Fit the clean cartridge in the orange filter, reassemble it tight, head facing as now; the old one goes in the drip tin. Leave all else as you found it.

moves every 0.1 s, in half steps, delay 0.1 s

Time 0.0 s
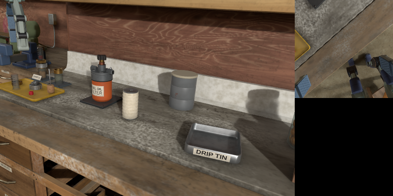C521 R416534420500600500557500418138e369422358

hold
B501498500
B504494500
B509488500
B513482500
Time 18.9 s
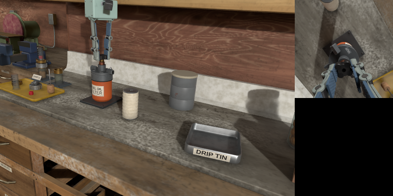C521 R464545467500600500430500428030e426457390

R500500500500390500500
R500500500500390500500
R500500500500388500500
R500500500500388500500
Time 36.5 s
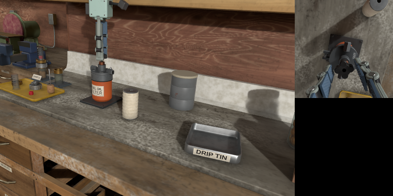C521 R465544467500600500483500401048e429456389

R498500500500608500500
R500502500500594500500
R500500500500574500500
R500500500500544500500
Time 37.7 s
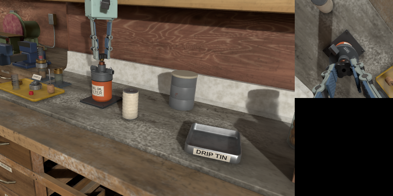C521 R464545467500600500420500440030e425457391

R500498500500404500500
R500498500500392500500
R500498500500390500500
R500498500500390500500
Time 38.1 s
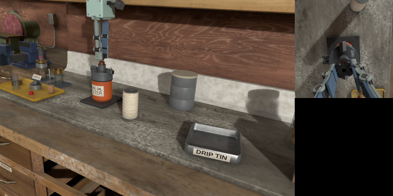C521 R464545467500600500468500405030e428456389

R500498500500388500500
R500498500500388500500
R500496500500388500500
R500494500500390500500
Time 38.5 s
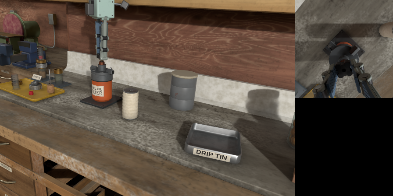C521 R464545467500600500549500413030e432456387

R500494500500394500500
R500492500500422500500
R500492500500452500500
R500490500500478500500
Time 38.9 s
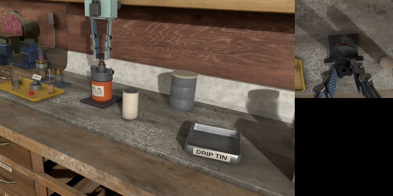C521 R464545467500600500596500471030e436456386

hold
hold
R500490500500484500500
R500490500500462500500
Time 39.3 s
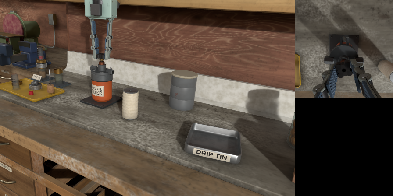C521 R464545467500600500598500479030e436456385

R500490500500432500500
R500490500500404500500
R502490500500392500500
R502490500500390500500
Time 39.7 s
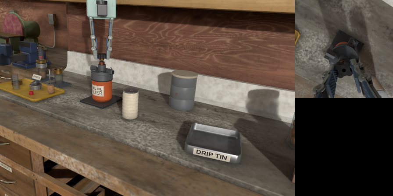C521 R464545467500600500594500535030e439456385

R502490500500390500500
R502490500500388500500
R502490500500388500500
R502490500500390500500
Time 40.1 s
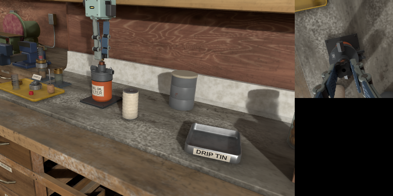C521 R464544467500600500536500593030e443457383

R502490500500388500500
R502490500500392500500
R502490500500418500500
R502490500500450500500
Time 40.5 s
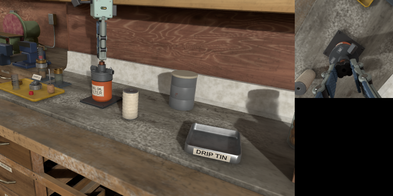C521 R464544467500600500459500591030e448459382

R502490500500476500500
hold
hold
R502490500500504500518
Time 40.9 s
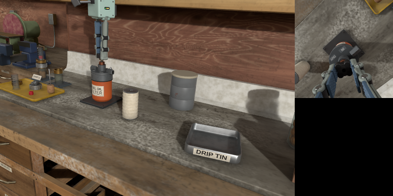C521 R464544467500600500445500583030e449459381

R502490500500512500500
R500492500500536500500
R496506499498562500500
R498506498498586500500
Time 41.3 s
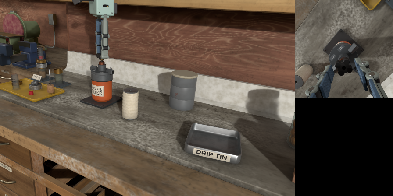C521 R465543467500600501462499592048e448459381

R500502498500602500500
R500500500500610500500
R500502500500610500500
R500502500500610500500
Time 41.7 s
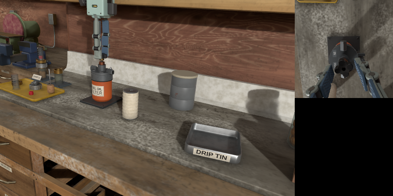C521 R464543467500600500536500593048e444457383

R500502498500612500500
R500500500500610500500
R500500500500610500500
R500500500500612500500
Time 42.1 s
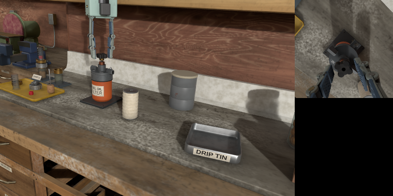C521 R464544467500600500593500536048e440456384

R500500500500612500500
R500500500500610500500
R500502500500612500500
R500502500500610500500
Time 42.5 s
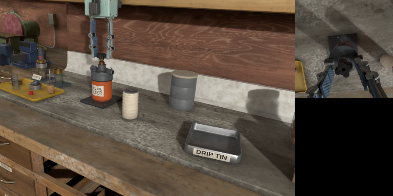C521 R464544467500600500593500464048e435455386

R500502500500612500500
R500500500500612500500
R500500500500610500500
R500500500500610500500
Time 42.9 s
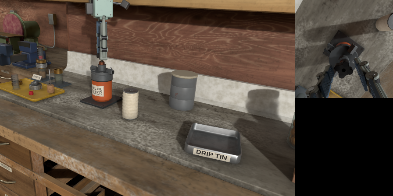C521 R464544467500600500525500403048e431455388

R498502500500610500500
R500502500500612500500
R500502500500608500500
R500500500500594500500
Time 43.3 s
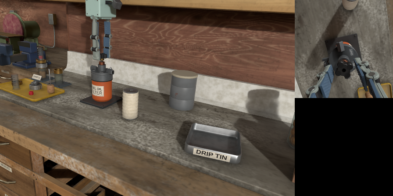C521 R464544467500600500445500416048e427456390

R500500500500574500500
R500500500500542500500
R500500500
R500500500500502500500
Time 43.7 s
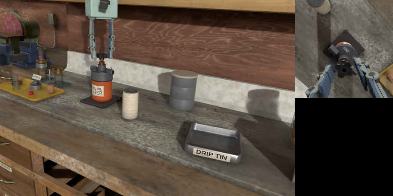C521 R464544467500600500414500449048e424457391

hold
R500500500500500500460
R500500500500496500460
R500500500500490500460
R500498500500480500461
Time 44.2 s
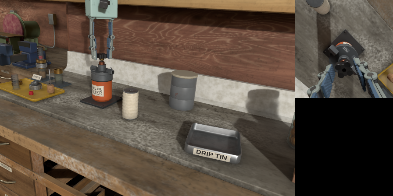C521 R464544467500600500414500449044e424457391

R500498500500466500500
R500498500500436500500
R500498500500406500500
R500498500500392500500
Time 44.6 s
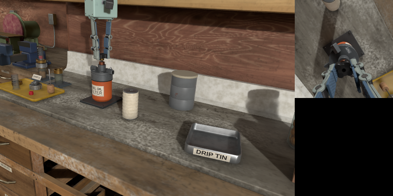C521 R464544467500600500433500426030e426456390

R500498500500388500500
R500498500500390500500
R500498500500388500500
R500498500500388500500
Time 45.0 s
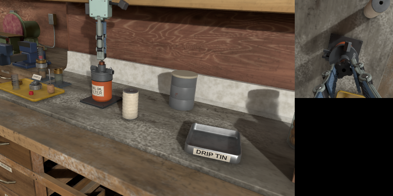C521 R464544467500600500499500400030e430456388

R500496500500390500500
R500494500500390500500
R500494500500394500500
R500492500500420500500
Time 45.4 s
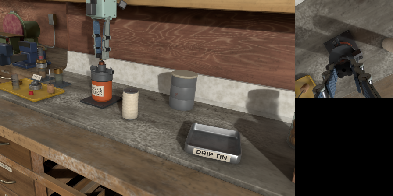C521 R464544467500600500580500440030e434455386

R500498500500452500500
R500500500500478500500
hold
hold
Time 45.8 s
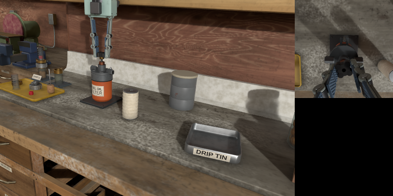C521 R464543467501600500597499478030e436455385

R500492500
R500486498
R499478496
R497478488498498500500
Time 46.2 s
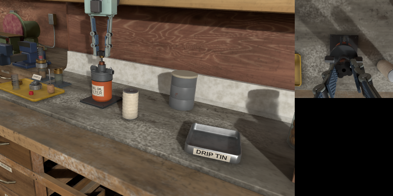C521 R464542467501600501597500478030e436455385

R495486466498488500500
R492500442500476500500
R488516425500468502500
R487532421500464502500
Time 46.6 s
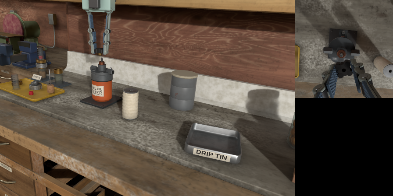C521 R463539460501600500599499487030e435448379

R487546431498462500500
R490556443498462500500
R493568457498462500500
R495572466498462500500
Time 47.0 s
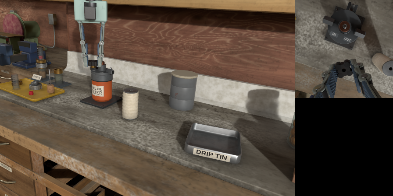C521 R461549445500600500599500515030e436440370

R495578477500462500500
R496582482500462500500
R499584488500462500500
R498586492500464500500
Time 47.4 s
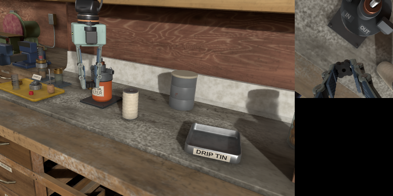C521 R460566439500600500590500543030e440444371

R499572496500472500500
R500556498500480500500
R500540500502490500500
R500528500
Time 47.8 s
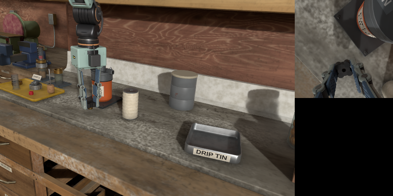C521 R459582438500600499579500562030e445451376

R500514500
hold
hold
R500510498500500500518
